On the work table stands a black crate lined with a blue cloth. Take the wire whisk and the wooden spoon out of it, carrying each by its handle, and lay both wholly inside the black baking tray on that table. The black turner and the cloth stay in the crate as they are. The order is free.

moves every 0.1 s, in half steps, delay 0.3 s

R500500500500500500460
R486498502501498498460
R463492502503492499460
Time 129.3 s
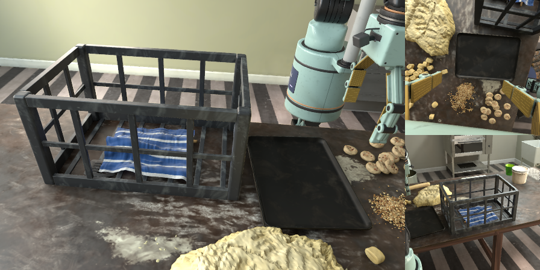C536 R602600411500600500507500600176e625448505

R433486504505488498460
R411480508508484497460
R398476516508480497460
R395470521504478500460
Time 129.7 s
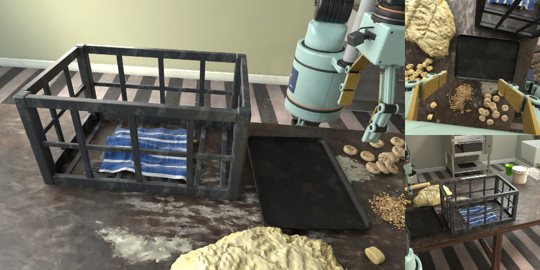C536 R595598411500600502502498600141e621449505

R397466526501478503460
R399464532498478504460
R400464539497478505460
R403460545495478506460
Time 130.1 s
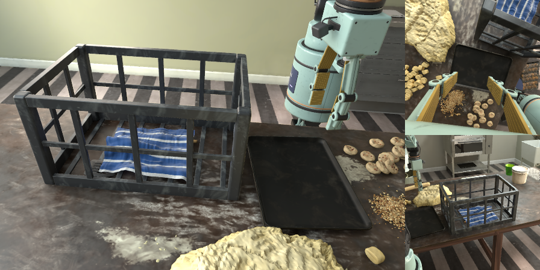C536 R574592416502600505486495599083e610450507

R408462550494476508470
R408466552493476510500
R407472556495476511500
R407478560495476511500
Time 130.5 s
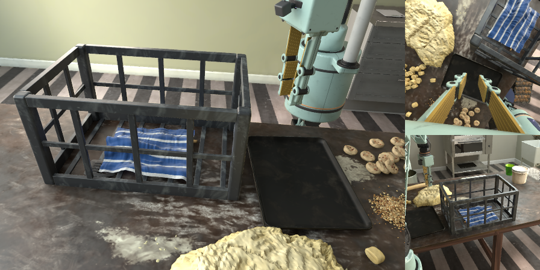C536 R553584425499600501470498595025e603445517

R410488562495476509500
R409496564495476509500
R411510565496474507500
R414520568499472506500
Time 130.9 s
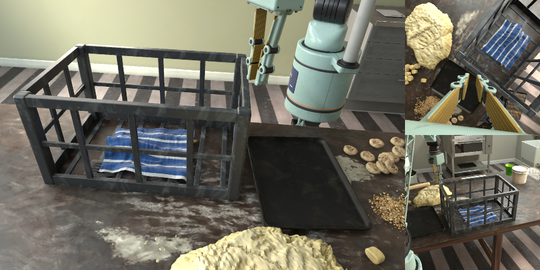C536 R534579437494600495453501588024e597440528

R420536569502472505500
R428550567504472506500
R438564565506472505500
R447574565510470503500
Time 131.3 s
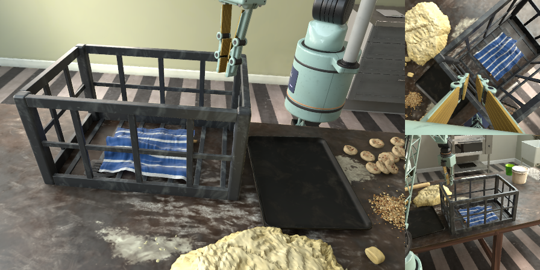C536 R516583451492599492436501577024e589440535

R455582562513470502500
R465590561515472501500
R473590558516472499500
R476594557517470497500
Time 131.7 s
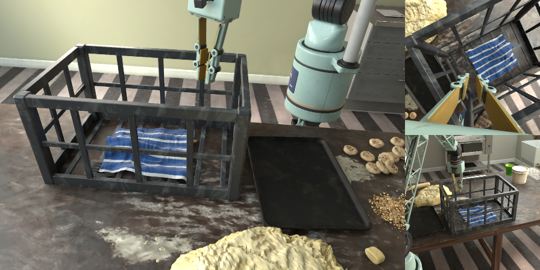C536 R504598465493600495421497561024e578445536

R478596556520470497500
R484598553521472495500
R486598549522472493500
R486598549522472491500
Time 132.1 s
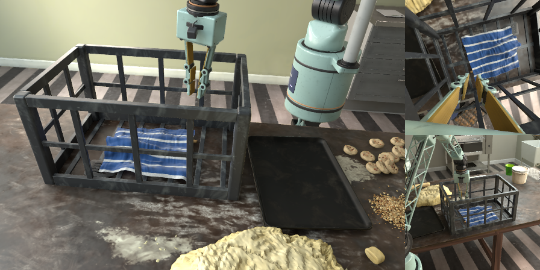C536 R498618477496600505409494542024e567454531

R489594544523472489500
R492592538523474489500
R494576530520480492500
R495554518513486496500
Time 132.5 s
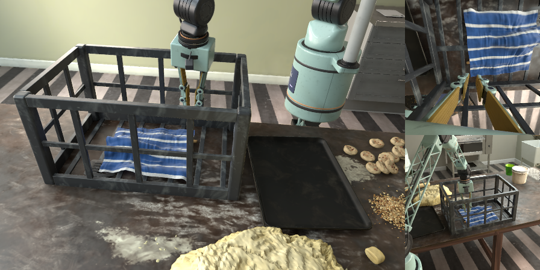C536 R495638487501598520402497521024e555469523

R497528510510490498500
hold
R500500500
hold
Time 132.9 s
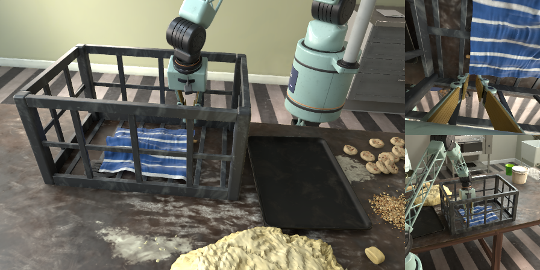C536 R494650492504595530400501510024e549480517

R502502501499500502497
R502512501
R499528502
R496544503
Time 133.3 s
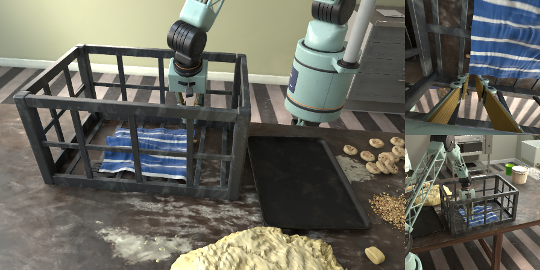C536 R494651492503595531400500509024e549480517

R498552504
R501546503
R499536502
R499526502
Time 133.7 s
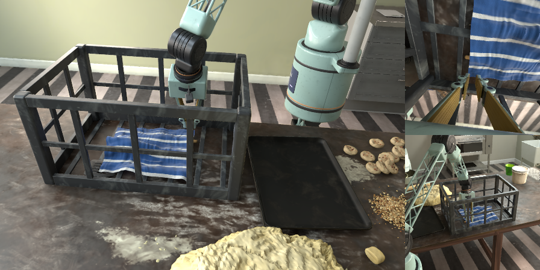C536 R494659493503595531400500509021e547485515

R500522500
R501518498
R500510500
hold
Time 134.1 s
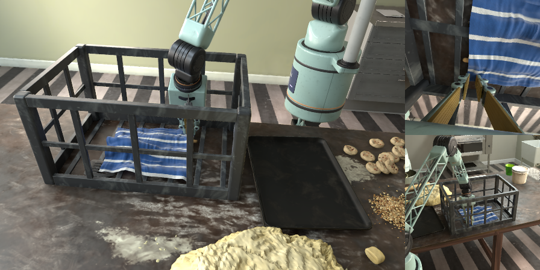C536 R494665493503595531400500509021e545489513

hold
hold
R500508500500502500490
R500508500500502500490
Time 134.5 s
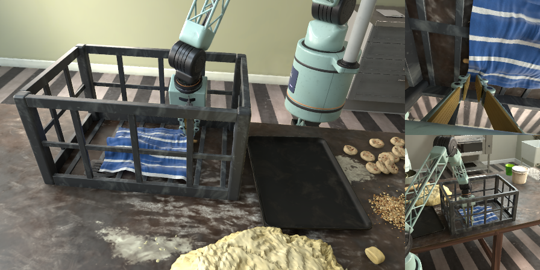C536 R494665493502595531400500509021e544489513

R499508502500500500490
R499508502500500500495
R499508502500500500495
R500506500
R500506500502500501495
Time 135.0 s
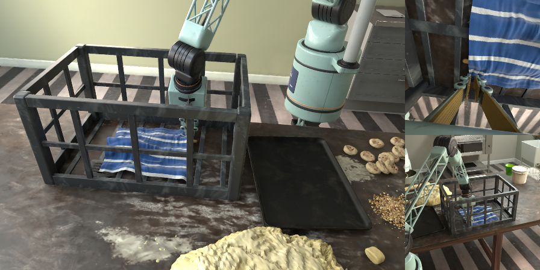C536 R494665493503595530400500509010e544490513

hold
hold
hold
hold
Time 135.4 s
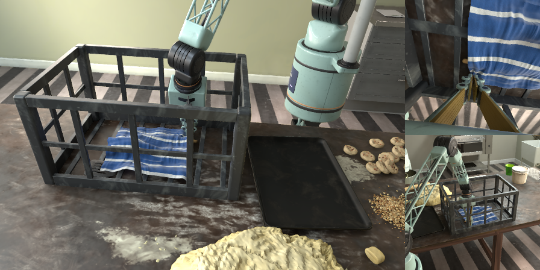C536 R494666493503595531400500509002e544490513

hold
hold
hold
R492486498498500499500
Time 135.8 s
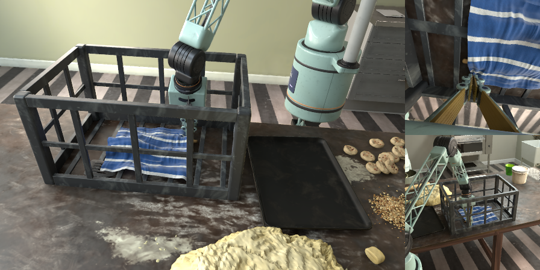C536 R494666493503595531400500509001e544490513

R483464494496500500500
R471440487494500499500
R458428481491500500500
R445426476491500500500
R430432471488500501500
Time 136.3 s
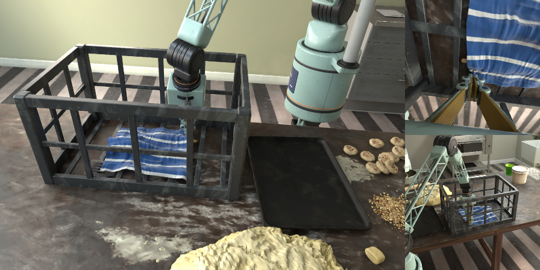C536 R492661492502596529400500509001e545486516

R416444466484500501500
R405456461481500502500
R397468459479500503500
R395478456478500504500
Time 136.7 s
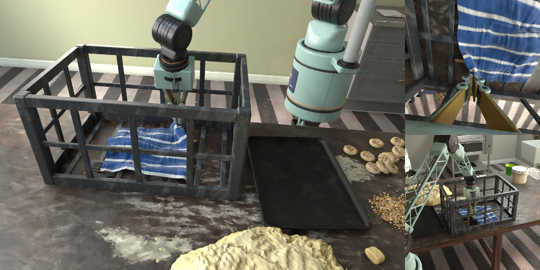C536 R479646486502598522400500509001e543482522

R396492456477500506500
R400506458478500507500
R402520459479500505500
R405528461479500505500
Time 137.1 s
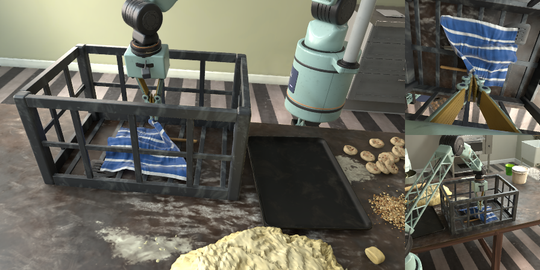C536 R458639478503600509400502509001e534489526

R409538463479500505500
R413542465478500507500
R422544467479502505500
R434544471484502505500
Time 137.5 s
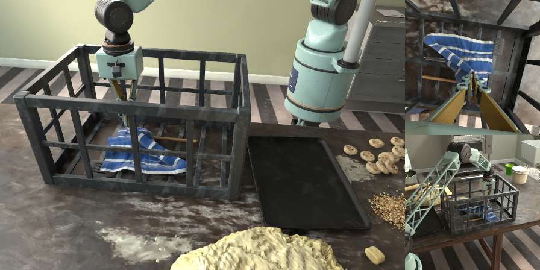C536 R438643469502600497400502509001e524504528

R443544476486500506500
R449544476486500506500
R459538484488500505500
R470530489491500504529
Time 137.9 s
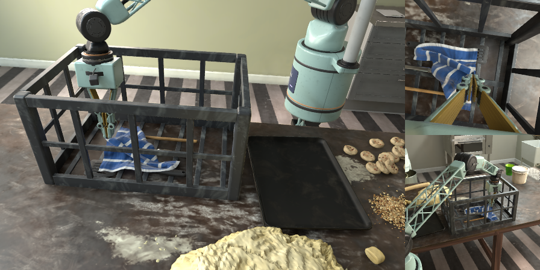C536 R423651463500599486400502509001e515520529

R486518493
R496508498
hold
hold
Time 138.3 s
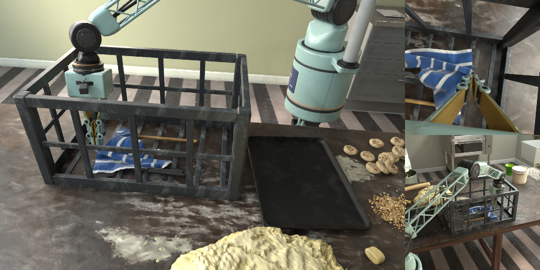C536 R415658460499598480400501509001e512529529

hold
hold
hold
hold
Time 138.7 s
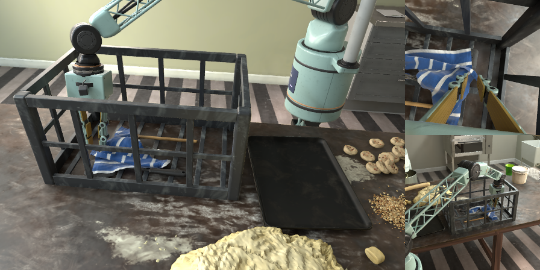C536 R415658460498598479400500509031e512528530

R500476500500502500500
R502452501500504500500
R513436505499514502500
R525442508501526503500
R538454513502534505500
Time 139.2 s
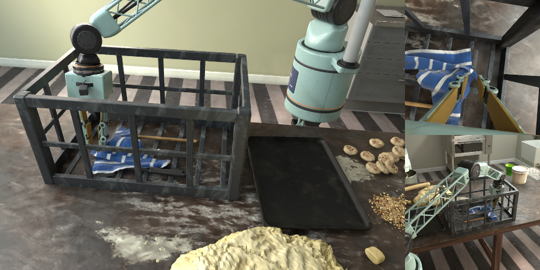C536 R415655460497598479400500510031e513524530

R546466515502536505500
R552480517500538504500
R552486517500538504497
R554492516501538503500
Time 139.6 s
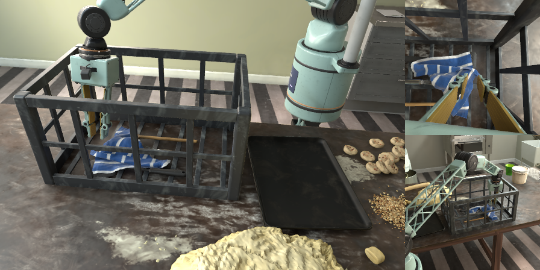C536 R421645462490597480404496529031e521505531

R556494517501538503500
R557496520501538503500
R557496520501538503500
R557500520500538500500
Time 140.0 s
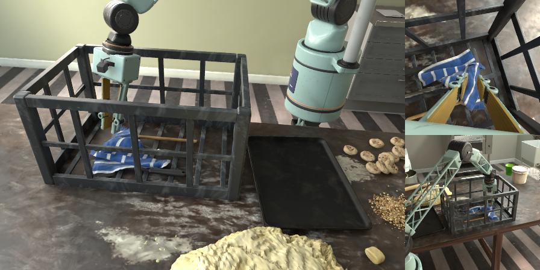C536 R432642466481597482416494555028e531489531

R559500521500538500500
R559500521498538499500
R560500519498538499500
R559502521498538499500
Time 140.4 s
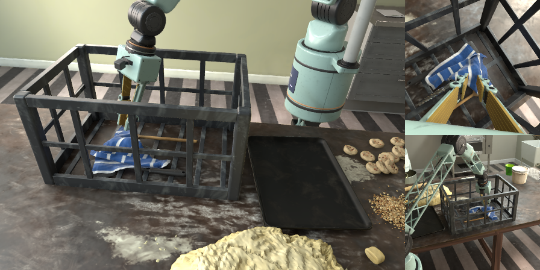C536 R444641470474596486435493576028e539480530

R559504521498540499500
R558508523498540499500
R556512522498538499500
R555518519498538499500
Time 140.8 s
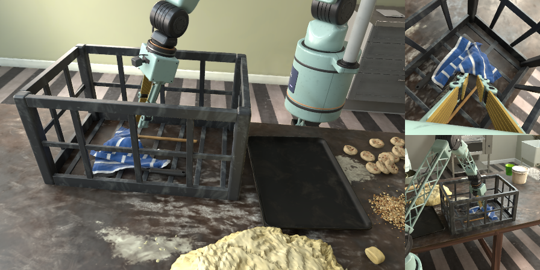C536 R457642474470595491458495591028e547473528

R553522520496538498500
R549530518496538498500
R542534515498534499500
R529532510500526500500
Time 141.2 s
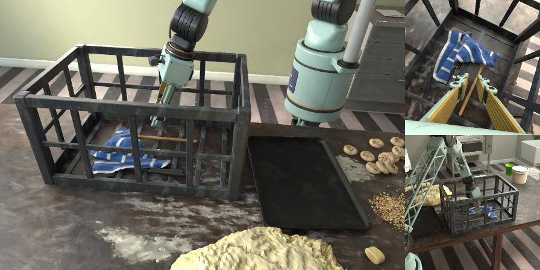C536 R469644479467594497485498599028e552470525

R519522507500518500500
R510510503
R504504502501504498500
hold
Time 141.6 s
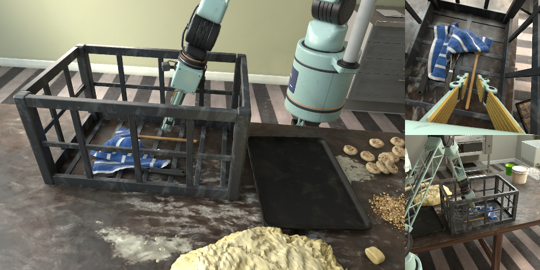C536 R476651481467594502507500600028e553472522

hold
R501522498
R501544498500502500500
R501556498
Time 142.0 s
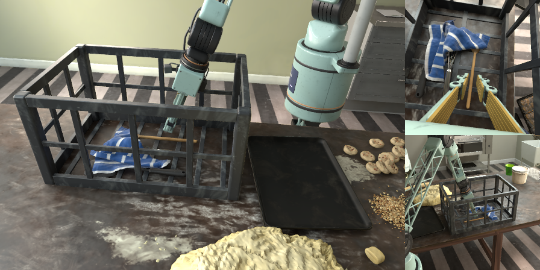C536 R477651482467594503510500600028e553473521

R501546498
R503536499
R500532500
R500518500
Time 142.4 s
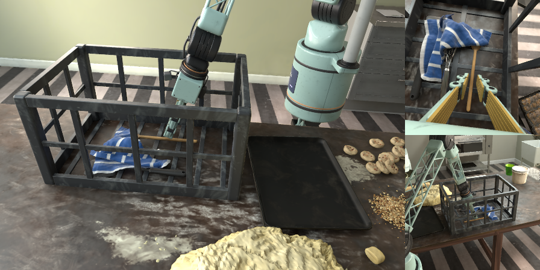C536 R477660481468595504511499599028e550479517

hold
R500500500
R499500502500502500473
hold
